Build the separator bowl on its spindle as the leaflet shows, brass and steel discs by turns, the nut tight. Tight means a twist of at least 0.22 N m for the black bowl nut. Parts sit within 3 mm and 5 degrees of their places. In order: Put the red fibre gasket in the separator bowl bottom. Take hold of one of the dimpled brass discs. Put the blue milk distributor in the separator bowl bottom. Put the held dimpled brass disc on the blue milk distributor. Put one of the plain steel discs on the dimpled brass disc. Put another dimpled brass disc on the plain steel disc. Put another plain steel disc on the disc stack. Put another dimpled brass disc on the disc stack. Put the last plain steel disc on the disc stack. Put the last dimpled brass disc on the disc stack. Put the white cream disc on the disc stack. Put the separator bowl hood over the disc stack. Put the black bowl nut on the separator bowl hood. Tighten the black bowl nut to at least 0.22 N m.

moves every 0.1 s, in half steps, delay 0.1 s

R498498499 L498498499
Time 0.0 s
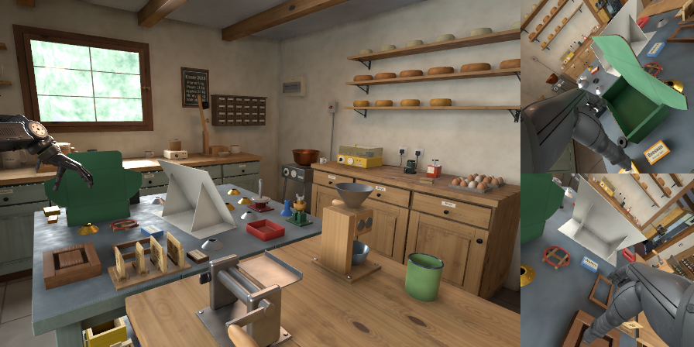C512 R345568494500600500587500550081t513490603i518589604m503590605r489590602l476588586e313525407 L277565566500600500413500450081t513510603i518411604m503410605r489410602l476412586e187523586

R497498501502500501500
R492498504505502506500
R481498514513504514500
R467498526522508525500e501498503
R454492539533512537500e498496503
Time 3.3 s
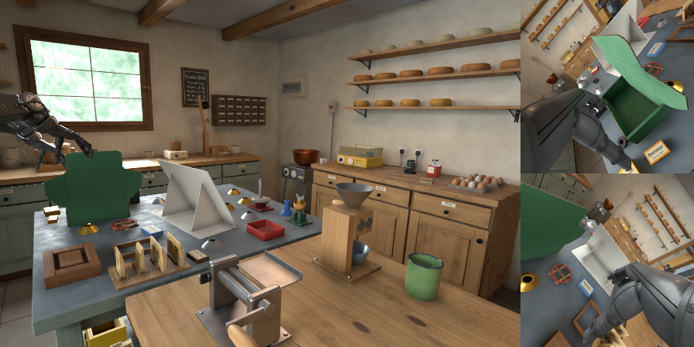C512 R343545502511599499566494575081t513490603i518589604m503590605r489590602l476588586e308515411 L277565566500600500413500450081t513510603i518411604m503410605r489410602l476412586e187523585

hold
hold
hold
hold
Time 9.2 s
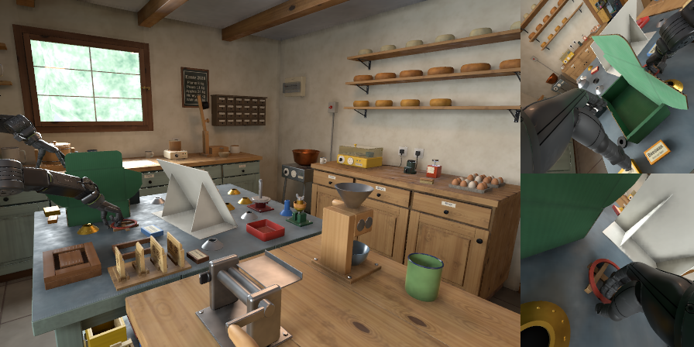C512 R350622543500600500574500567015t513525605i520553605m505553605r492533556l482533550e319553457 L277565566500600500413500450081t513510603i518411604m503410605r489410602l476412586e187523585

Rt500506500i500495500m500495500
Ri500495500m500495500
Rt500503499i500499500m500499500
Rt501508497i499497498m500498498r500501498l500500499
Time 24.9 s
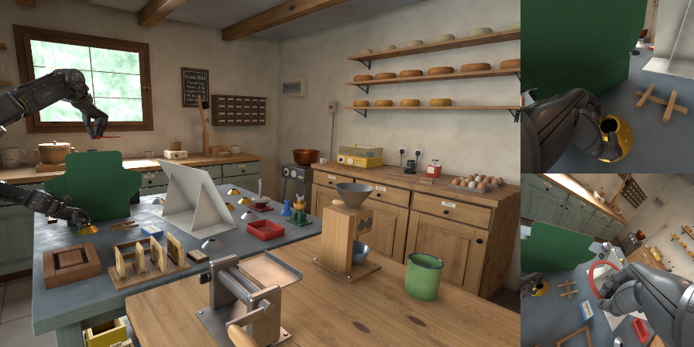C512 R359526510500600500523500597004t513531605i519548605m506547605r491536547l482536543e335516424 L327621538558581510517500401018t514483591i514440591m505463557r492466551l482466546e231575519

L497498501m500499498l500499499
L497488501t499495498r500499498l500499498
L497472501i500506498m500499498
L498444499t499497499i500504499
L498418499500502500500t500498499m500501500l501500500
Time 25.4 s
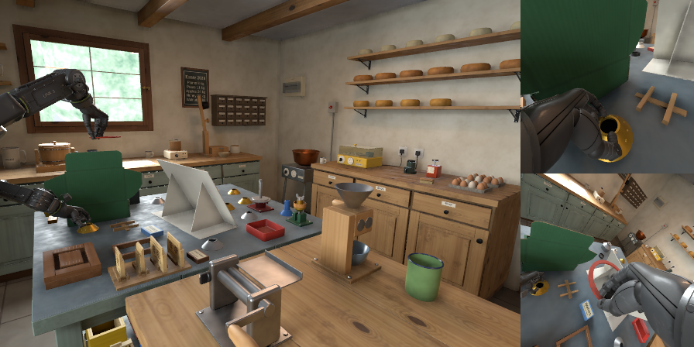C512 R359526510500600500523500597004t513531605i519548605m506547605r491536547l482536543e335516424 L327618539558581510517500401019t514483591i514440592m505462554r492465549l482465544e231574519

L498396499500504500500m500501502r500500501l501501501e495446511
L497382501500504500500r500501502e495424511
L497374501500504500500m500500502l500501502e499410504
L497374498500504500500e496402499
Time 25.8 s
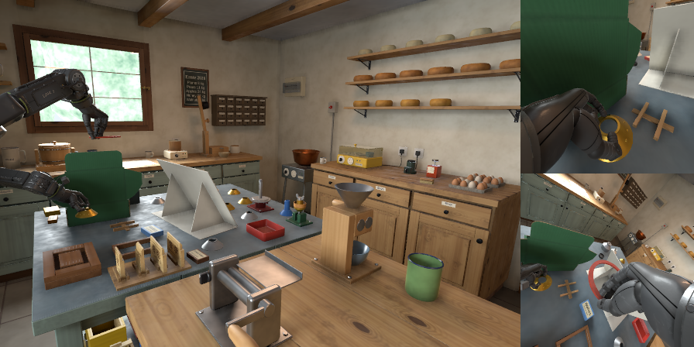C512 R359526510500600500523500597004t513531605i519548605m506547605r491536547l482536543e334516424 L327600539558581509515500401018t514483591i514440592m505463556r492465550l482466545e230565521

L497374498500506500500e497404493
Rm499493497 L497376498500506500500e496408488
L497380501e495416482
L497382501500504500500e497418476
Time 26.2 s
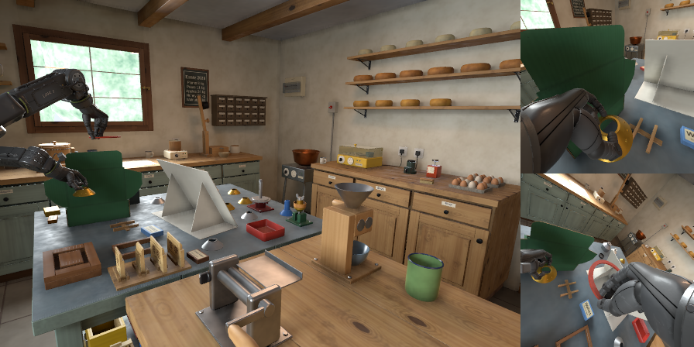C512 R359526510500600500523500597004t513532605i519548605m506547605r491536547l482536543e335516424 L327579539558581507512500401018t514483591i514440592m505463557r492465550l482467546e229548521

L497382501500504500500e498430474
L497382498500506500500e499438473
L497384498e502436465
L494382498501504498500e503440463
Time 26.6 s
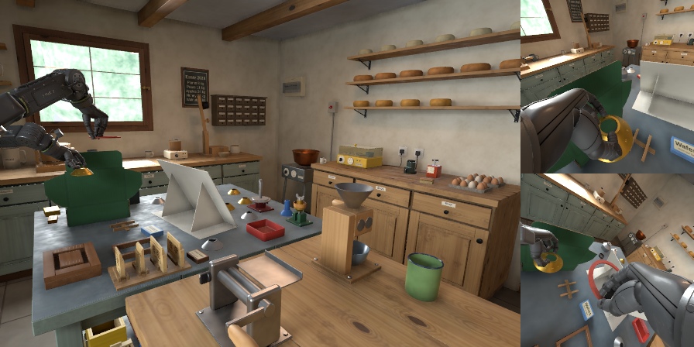C512 R359526510500600500523500597004t513532605i519548605m506548605r491536547l482536543e335515424 L327558539558581505509500400018t514483591i514440592m505463557r492465550l482467546e228534517

L488376496501506498500e500438461
L480370494e497440459
L464372489501506498500e481434465
L445380481e464434475
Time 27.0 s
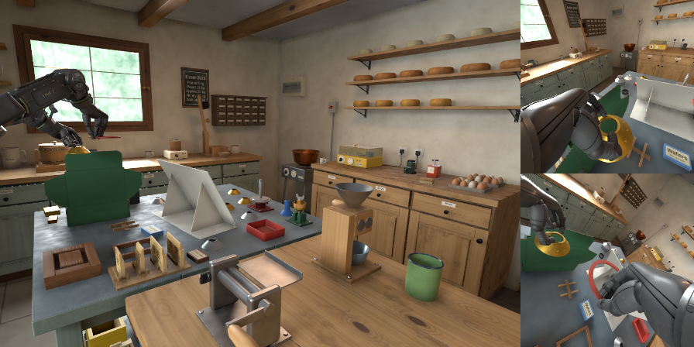C512 R359526510500600500523500597004t513532605i519548605m506548605r491536547l482536543e335516424 L326536538558581504506500400018t514483591i514440592m505463557r492465550l482467546e228523510

L421398474500506500500e434430491
L402416469500506500500e406424496
L383442465500506500500e380422495
L372464463500506500500t499497499i501505498e365424487
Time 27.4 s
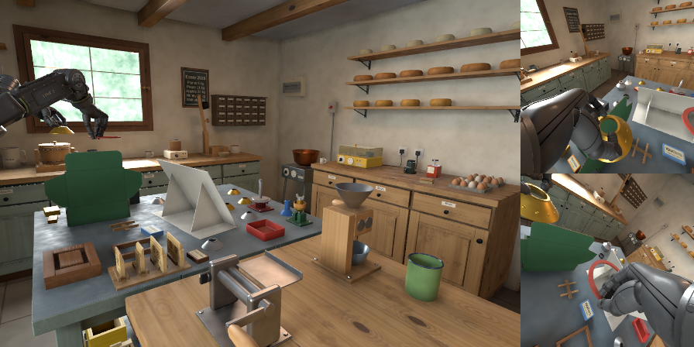C512 R359526510500600500523500597004t513532605i519548605m506548605r491536547l482536543e334516424 L312519534559581502503501400018t514483591i514440592m505463557r492465550l482467546e217510507

L366484461m500500499r500499499l500499499e359440486
L365498460496504502500t499496499i501506498m500500498r500499498e364462493
L366510466496506502500t500495498i501506497l500499498e367486503
L367520474498506503500m500500498r500499498
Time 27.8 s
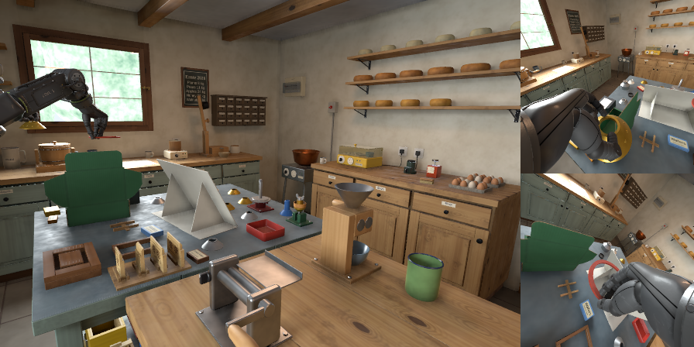C512 R359526510500600500523500597004t513532605i519548605m506548605r491536547l482536543e335516424 L290516527560580501500501400018t513483591i514440592m505463555r492465549l482466545e192498506

L375538491498506503500m500499498l500499498
L384556510498506503500
L407576533
L430590552499504502500e426554537
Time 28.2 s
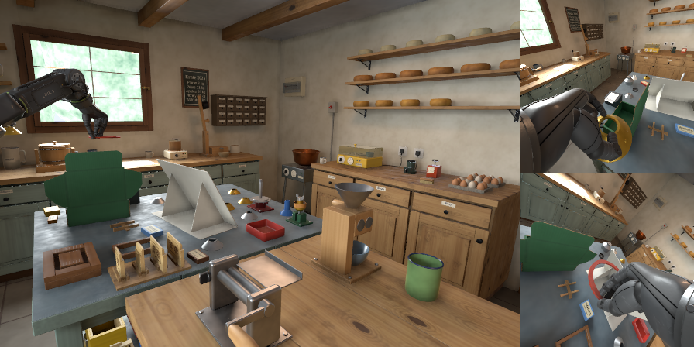C512 R359526510500600500523500597004t513532605i519548605m506548605r491536547l482536543e334516424 L269523526560580498496501400019t513483591i514440592m505462553r492464548l481465543e169501509

L457600565499506502500e452560545
L477602572e472562548
L488602577499506502500e486560549
L494600579
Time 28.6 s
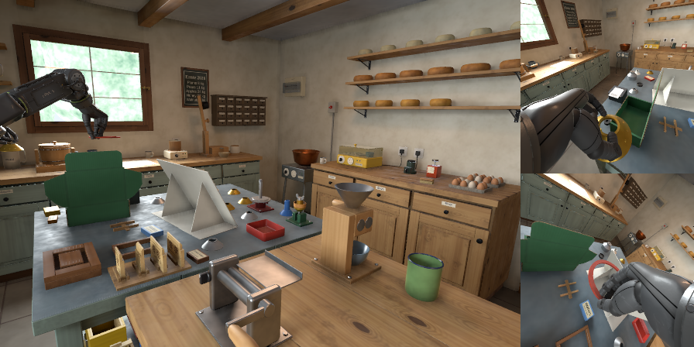C512 R359526510500600500523500597004t513532605i519548605m506548605r491536547l482536543e334516424 L262540538559581496493500400019t513483591i514440592m505462553r492464548l481465543e159511516

L495600577502504501500
L497600578502504501500
L497598578501504498500
L499598579501504498500e507550532
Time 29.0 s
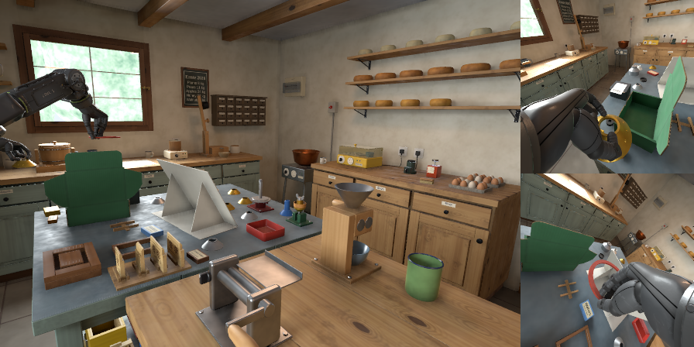C512 R359526510500600500523500597004t513532605i519548605m506548605r491536547l482536543e335516424 L262558552558581494490500400019t513483591i514440592m505462553r492464548l481465543e158521524

L496600580501504498500e511550530
L497598578500504500500e515548527
L499598579500504500500e520550528
L499592575503504499500e525548527
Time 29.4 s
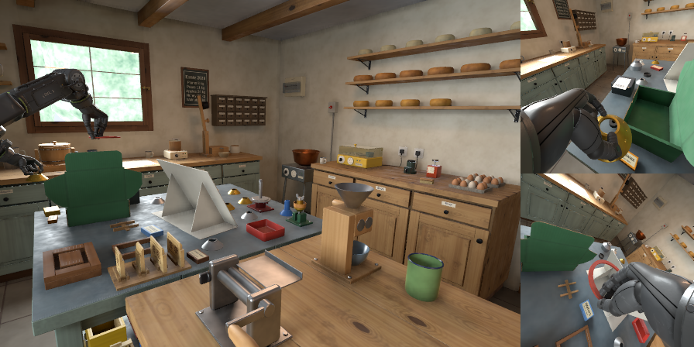C512 R359526510500600500523500597004t513532605i519548605m506548605r491536547l482536543e335516424 L262576566558581492487499401019t513483591i514440591m505462553r492464548l481465543e159530529

L498564552
L497532525
hold
L498500499500500500500t501497499i501505499
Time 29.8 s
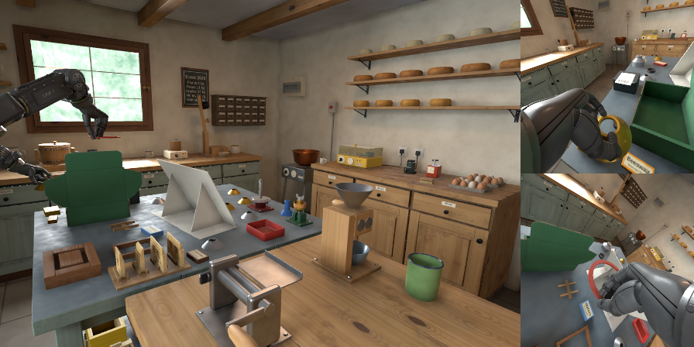C512 R359526510500600500523500597004t513532605i519548605m506548605r491536547l482536543e335516424 L262586575558581492485500401019t513483591i514440591m505462553r492464548l481465543e161537532

Lt500498499i500503499m500501501r500501501l501501501
Lm500501502r500501502l501501502
Lm500501503
Ll500501502
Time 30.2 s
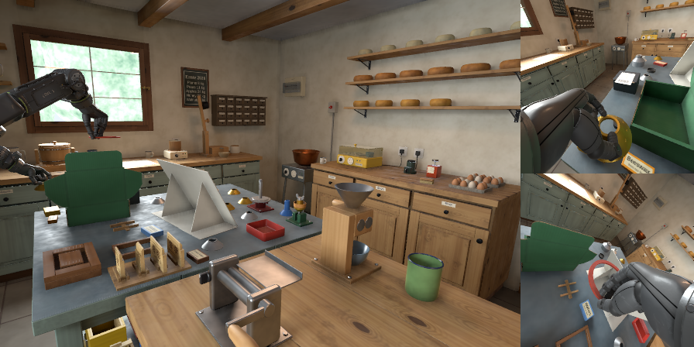C512 R359526510500600500523500597004t513532605i519548605m506548605r491536547l482536543e335516424 L262586575558581492485500401018t514483591i514440592m505463555r492465549l482466544e162537532

hold
L499496497
hold
hold
L499498497
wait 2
B500501499
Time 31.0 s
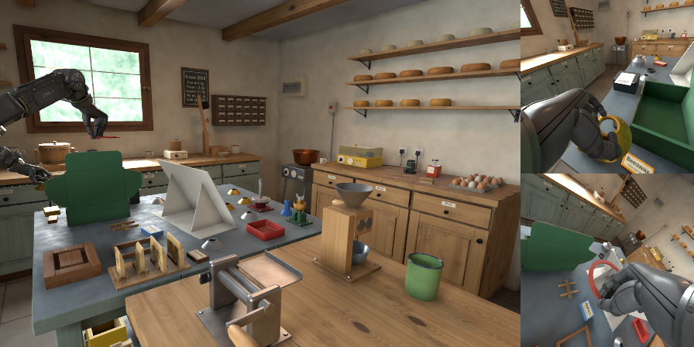C512 R359526510500600500523500597004t513532605i519548605m506548605r491536547l482536543e335516424 L262586575558581492485500401018t514483591i514440592m505463556r492465550l482466546e162537532

B501504498
B502509495
B504514492
B505518489
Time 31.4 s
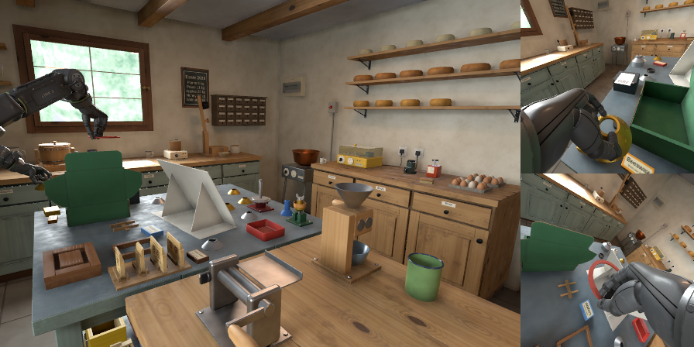C512 R358526510500600500524500597004t513532605i519548605m506548605r491536547l482536543e333516424 L262586575558581491485500401018t514483591i514440592m505463556r492465550l482466546e161537534

B506522486
B507527483
B509532481
B510536479
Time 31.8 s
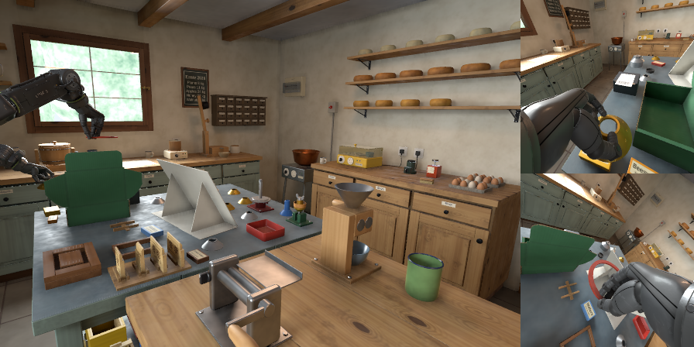C512 R355526511500600500528500596004t513532605i519548605m506548605r491536547l482536543e326516426 L261586581557581489481500402018t514483591i514440592m505463556r492465550l482466546e159537543

B511539476
B512543473
B513547471
B515550470
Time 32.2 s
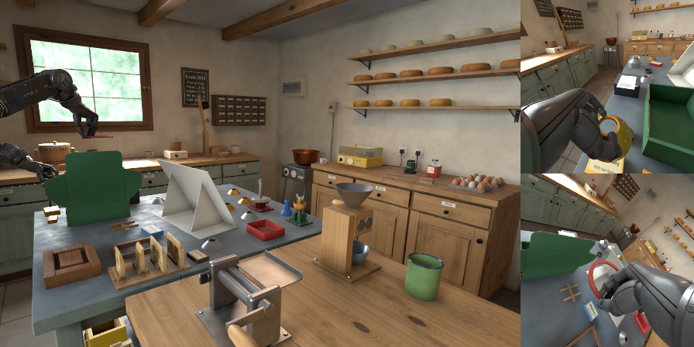C512 R348526514500600500535500594004t513532605i519548605m506548605r491536547l482536543e314516431 L260586590557581485474500404018t514483591i514440592m505463556r492465550l482466546e155537560

B516554468
B516557465
B517559463
B518561462
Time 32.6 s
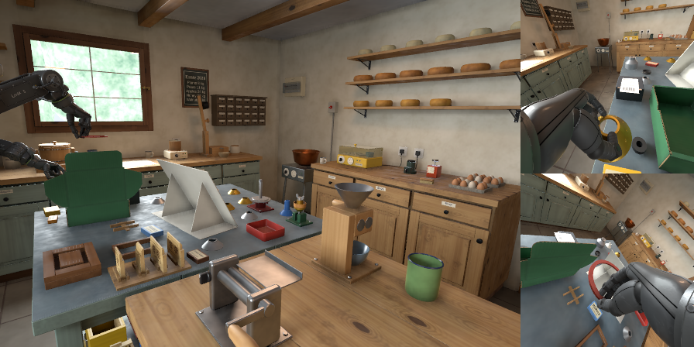C512 R341526518500600500543500590004t513532605i519548605m506548605r491536547l482536543e297516439 L259586600555581480465500406018t514483591i514440592m505463556r492465550l482466546e152537582

B519564461
B520566460
B520568459
B521569458
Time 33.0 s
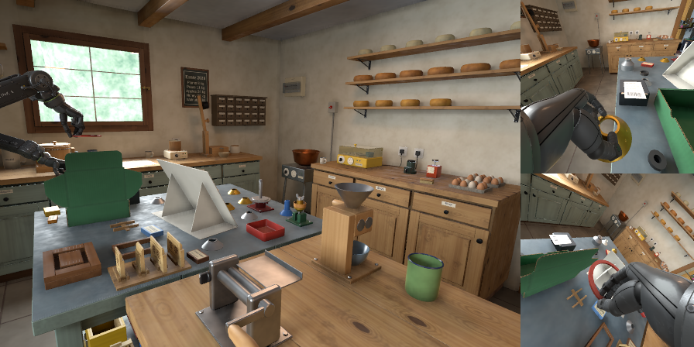C512 R332526523500600500553500585004t513532605i519548605m506548605r491536547l482536543e279516451 L260586615552581474455500411018t514483591i514440592m505463556r492465550l482466546e152537610

B521570457
B521571456
B521572456
B522572456
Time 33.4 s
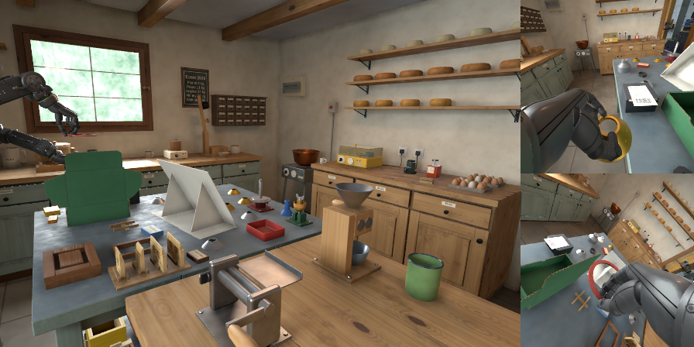C512 R321526532500600500565500576004t513532605i519548605m506548605r491536547l482536543e260516466 L264586633548581466442500418018t514483591i514440592m505463556r492465550l482466546e155537640

B522572456
B521572456
B521571457
B521570457
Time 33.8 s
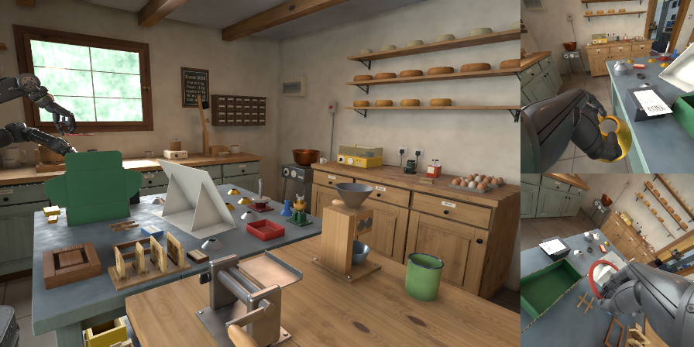C512 R312526541500600500574500567004t513532605i519548605m506548605r491536547l482536543e244516484 L269586649543581460432500427018t514483591i514440592m505463556r492465550l482466546e163537671

B521568458
B520567459
B519565460
B519563461
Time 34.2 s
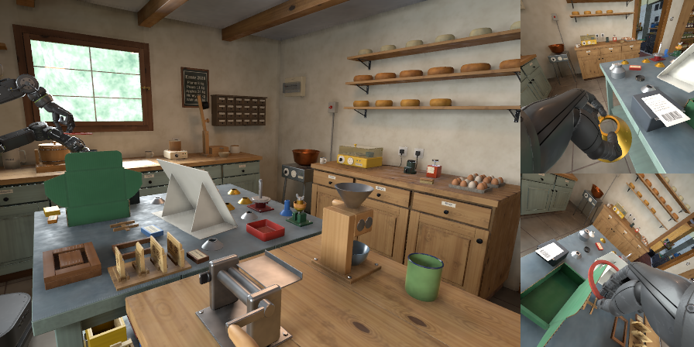C512 R305526551500600500582500557004t513532605i519548605m506548605r491536547l482536543e230516503 L277586664538581455423500436018t514483591i514440592m505463556r492465550l482466546e174537699

B518561463
B517558465
B516555466
B515552468
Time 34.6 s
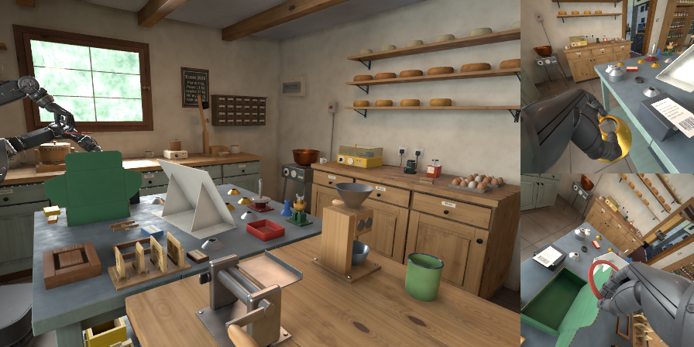C512 R300526561500600500588500547004t513532605i519548605m506548605r491536547l482536543e220516521 L285586676532581451416500445018t514483591i514440592m505463556r492465550l482466546e187537722

B514549470
B513546472
B512542474
B510538477
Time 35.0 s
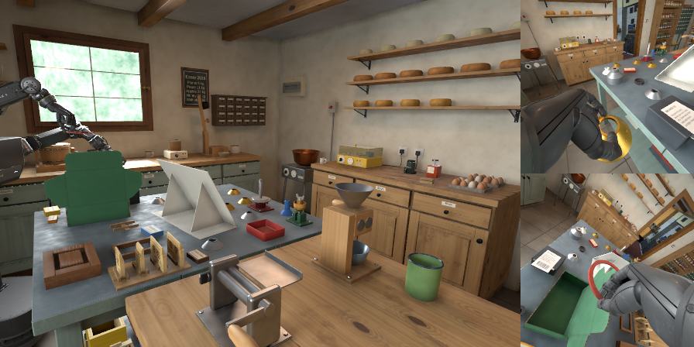C512 R297526569500600500592500539004t513532605i519548605m506548605r491536547l482536543e213516537 L292586685527581448412500453018t514483591i514440592m505463556r492465550l482466546e199537740

B509534480
B508530482
B507525485
B506521487
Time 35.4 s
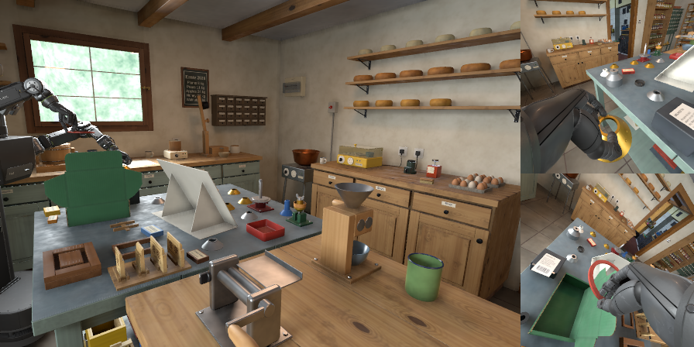C512 R295526575500600500594500533004t513532605i519548605m506548605r491536547l482536543e210516548 L298586691524581446409500459018t514483591i514440592m505463556r492465550l482466546e208537752

B505516490
B503511493
B502507496
hold
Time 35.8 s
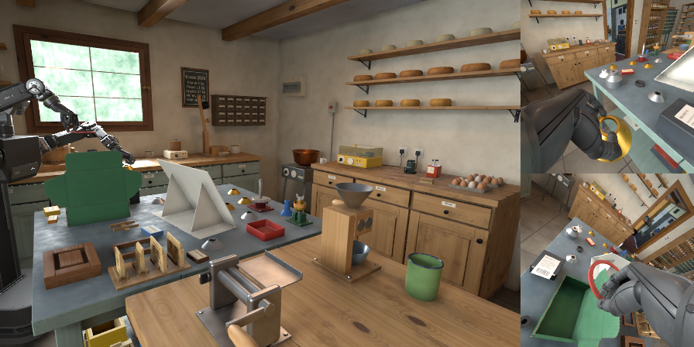C512 R295526578500600500595500530004t513532605i519548605m506548605r491536547l482536543e208516554 L301586694522581446407500462018t514483591i514440592m505463556r492465550l482466546e213537758

B502502500
B504503500
B508505500
B512507500
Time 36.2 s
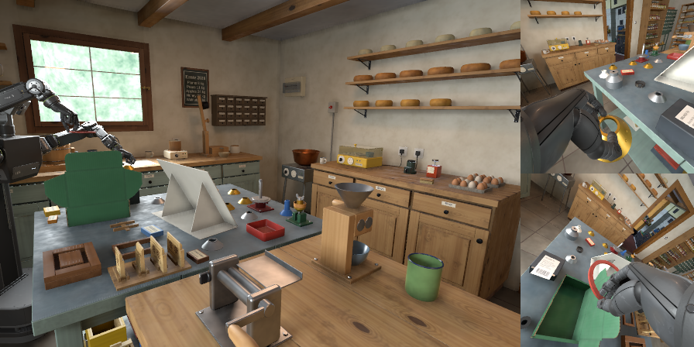C512 R295526578500600500596500529004t513532605i519548605m506548605r491536547l482536543e209516555 L301586694522581446407500462018t514483591i514440592m505463556r492465550l482466546e214537759

B515510500
B518513500
B521514500
B524516500
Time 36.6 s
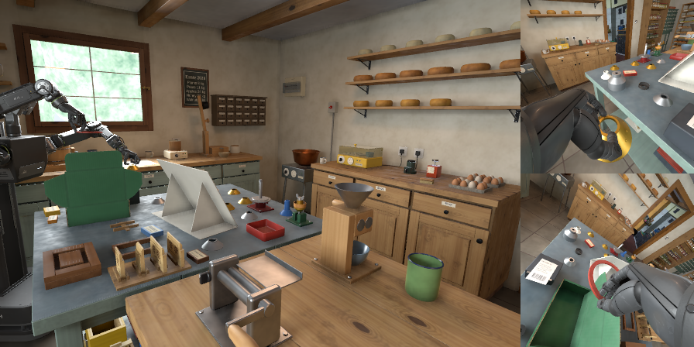C512 R302526582500600500596500529004t513532605i519548605m506548605r491536547l482536543e215516559 L308586698522581446407500462018t514483591i514440592m505463556r492465550l482466546e221537763

B527518500
Rt501515495m499492496 B530520500
B533522500
B536525500
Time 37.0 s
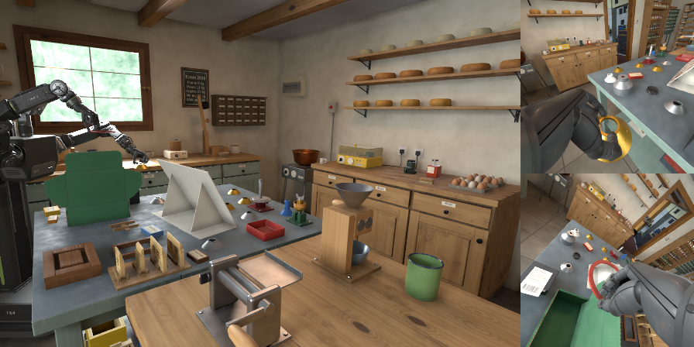C512 R311526589500600500596500529004t513532605i519548605m506548605r491536547l482536543e226516567 L318586705522581446407500462018t514483591i514440592m505463556r492465550l482466546e232537771

B539526500
B541527500
B543529500
B546531500
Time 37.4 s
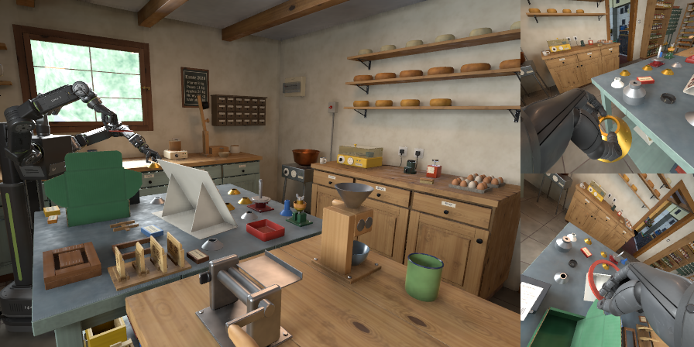C512 R329526602500600500596500529004t512531605i519547605m505547605r491536547l482536543e243516579 L336586719522581446407500462018t514483591i514440592m505463556r492465550l482466546e248537783

B548533500
B550534500
B552535500
B554536500
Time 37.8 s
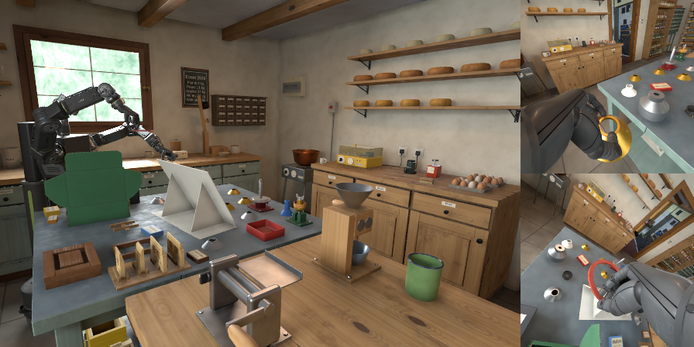C512 R349526617500600500596500529004t512531605i519547605m505547605r491536547l482536543e263516594 L356586733522581446407500462018t514483591i514440592m505463556r492465550l482466546e268537798

B556537500
B557538500
B558539500
B559540500
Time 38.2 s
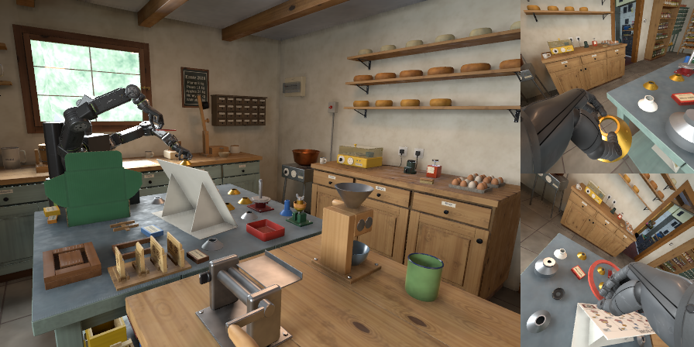C512 R373526634500600500596500529004t512531605i519547605m505547605r491536547l482536543e287516611 L380586750522581446407500462018t514483591i514440592m505463556r492465550l482466546e292537815

B560541501
B561541501
B562541500
B563542500
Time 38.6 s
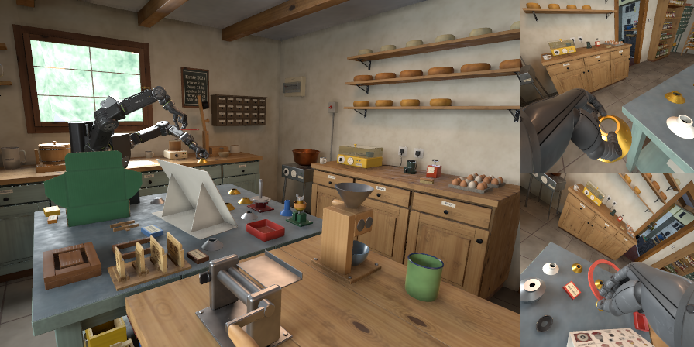C512 R399526653500600500596500530004t512531605i519547605m505547605r491536547l482536543e312516630 L405586769522581446407500462018t514483591i514440592m505463556r492465550l482466546e317537834

B563542500
B563542500
B562542500
B562542500
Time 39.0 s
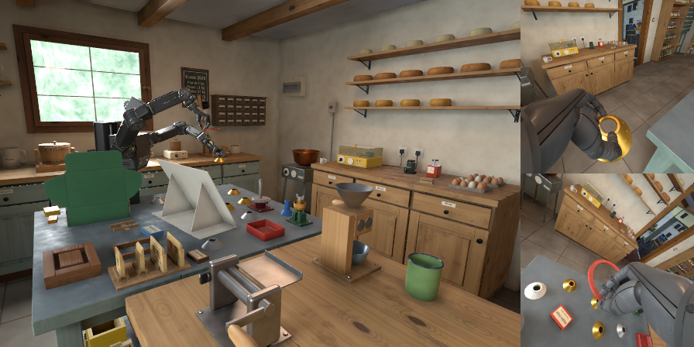C512 R426526672500600500596500530004t512531605i519547605m505547605r491536547l482536543e339516649 L432586789522581446407500462018t514483591i514440592m505463556r492465550l482466546e344537853

B562542500
B562541500
B561541500
B560540500
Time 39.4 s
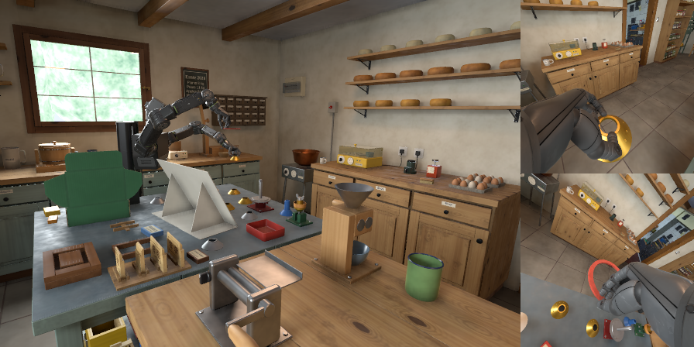C512 R452526692500600500596500530004t512531605i519547605m505547605r491536547l482536543e365516668 L458586808522581446407500462018t514483591i514440592m505463556r492465550l482466546e371537872

B558539500
B557539500
B556538500
B555537500
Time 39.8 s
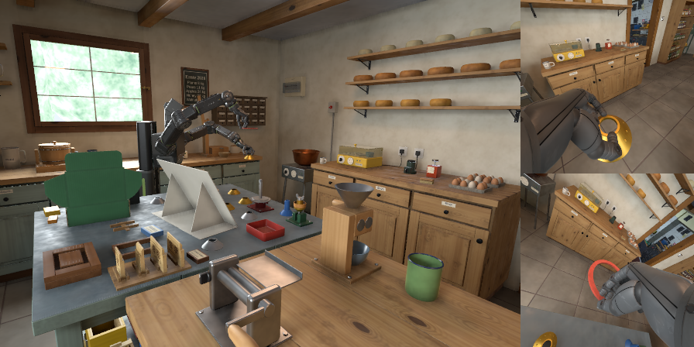C512 R477526710500600500596500530004t512531605i519547605m505547605r491536547l482536543e390516686 L483586826522581446407500462018t514483591i514440592m505463556r492465550l482466546e396537890

Rt502516494i499492497 B553535500
B551534500
B549533500
B547532500
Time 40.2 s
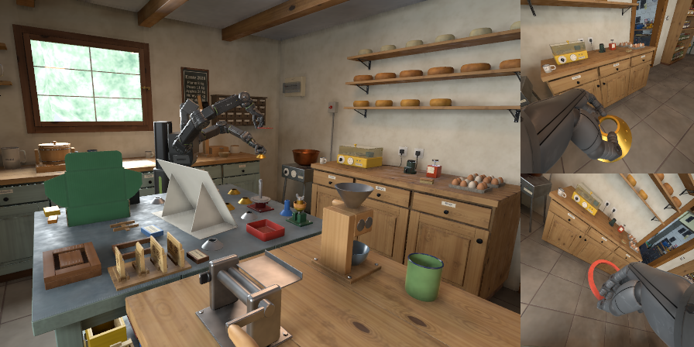C512 R500526726500600500596500530004t512531605i520547605m505547605r491536547l482536543e413516703 L506586842522581446407500462018t514483591i514440592m505463556r492465550l482466546e418537907

B544530500
B542528500
B539526500
B537525500
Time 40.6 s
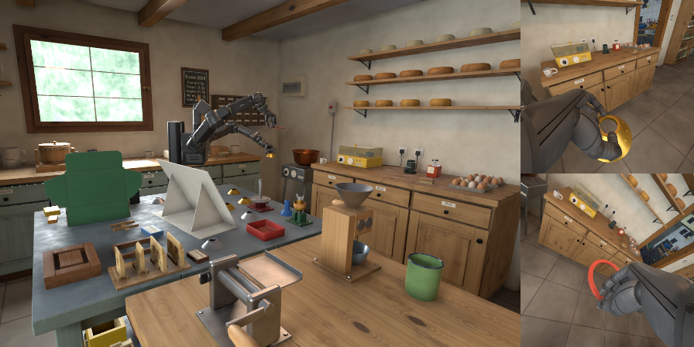C512 R519526741500600500596500530004t512531605i520547605m505547605r491536547l482536543e432516717 L525586857522581446407500462018t514483591i514440592m505463556r492465550l482466546e437537921

B534523500
B531521500
B528519501
B526517500
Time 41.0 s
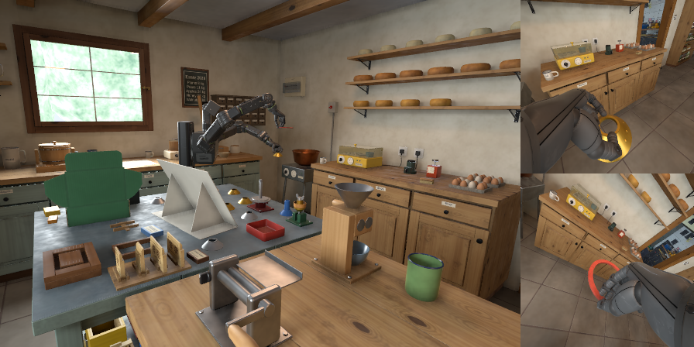C512 R534526751500600500596500530004t512531605i520547605m505547605r491536547l482536543e447516727 L540586867522581446407500462018t514483591i514440592m505463556r492465550l482466546e452537931

B523515500
B519513500
B516511500
B513509500
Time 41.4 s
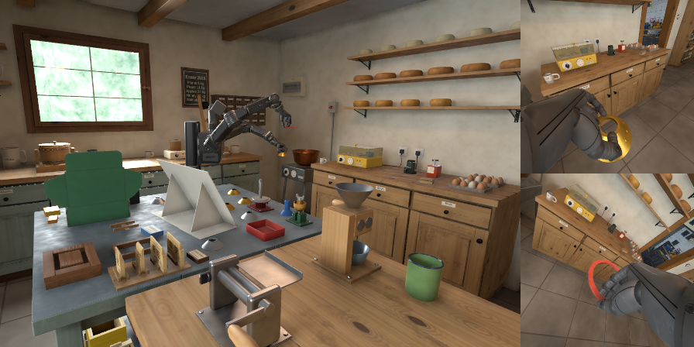C512 R544526758500600500596500530004t512531605i520547605m505547605r491536547l482536543e457516735 L550586874522581446407500462018t514483591i514440592m505463556r492465550l482466546e462537939

B510506500
B506504500
hold
hold
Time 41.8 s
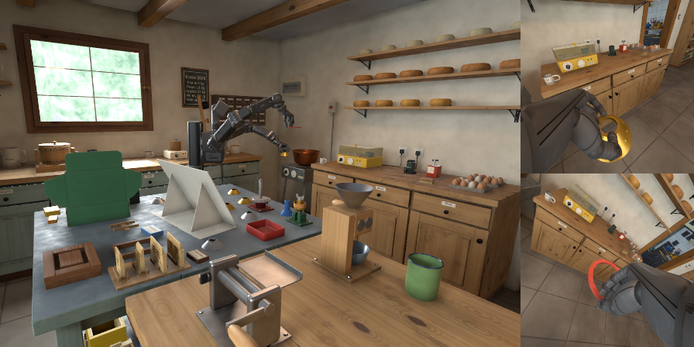C512 R548526761500600500596500530004t512531605i520547605m505547605r491536547l482536543e461516738 L554586877522581446407500462018t514483591i514440592m505463556r492465550l482466546e466537942

hold
hold
hold
hold
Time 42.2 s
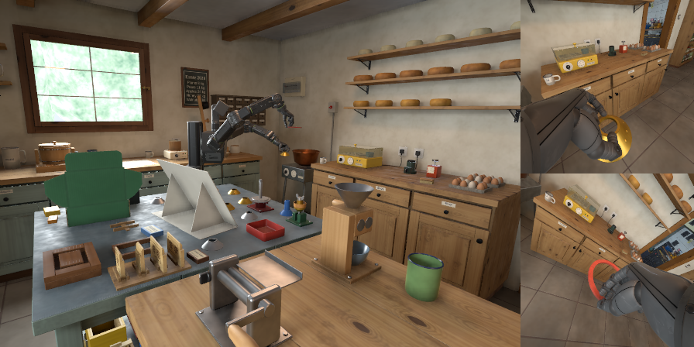C512 R548526761500600500596500530004t512531605i520547605m505547605r491536547l482536543e461516738 L554586877522581446407500462018t514483591i514440592m505463556r492465550l482466546e466537942

hold
hold
hold
Rt503516494m500493497 B503501496
